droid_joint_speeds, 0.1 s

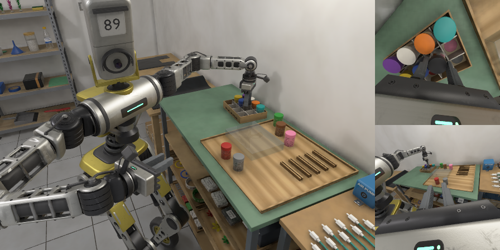R joints 72 76 -68 117 -19 52 -74, 370 -134 269, 0 98 -17, 100 0 0, 21. L joints 93 109 -94 83 -91 89 -15, 224 653 77, 0 0 -100, 19 -98 0, 43. Torso joints 343. Base. Camera 777 -518 705, -55 66 -51, 79 62 -5

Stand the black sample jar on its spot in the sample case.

[0.00, 0.00, 0.00, 0.00, 0.00, 0.00, 0.01, 0.81, -0.05, -0.01, -0.13, -0.02, 0.04, -0.17, -0.01, 0.65, -0.001, 0.000, 0.000, 0.00]
